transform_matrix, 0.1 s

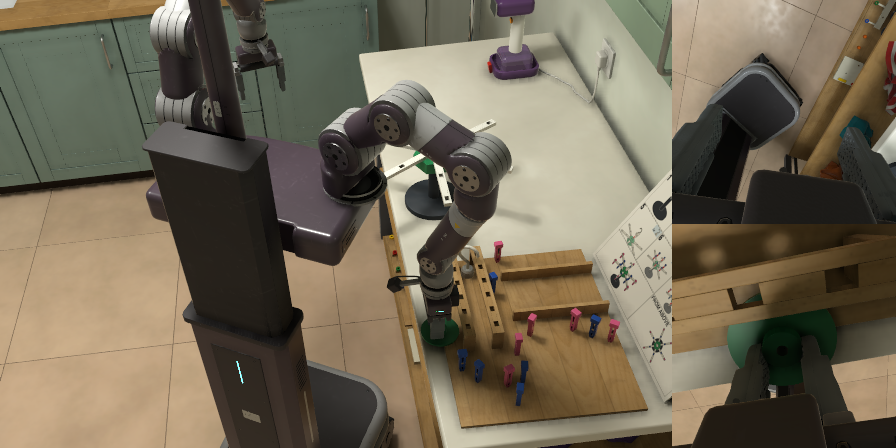R 18 -378 28, 0 0 -100, -89 -46 0, 29. L 412 219 274, 0 0 -100, 64 -77 0, 94. Base. Camera -1031 -707 1363, 65 34 -68, 40 -91 -7
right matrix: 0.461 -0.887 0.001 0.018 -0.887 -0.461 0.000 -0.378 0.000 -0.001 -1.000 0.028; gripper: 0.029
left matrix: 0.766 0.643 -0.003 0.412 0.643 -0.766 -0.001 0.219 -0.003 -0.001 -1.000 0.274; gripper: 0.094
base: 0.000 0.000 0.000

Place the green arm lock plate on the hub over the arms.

right matrix: 0.460 -0.888 -0.001 0.016 -0.888 -0.460 0.002 -0.374 -0.003 0.000 -1.000 0.045; gripper: 0.000
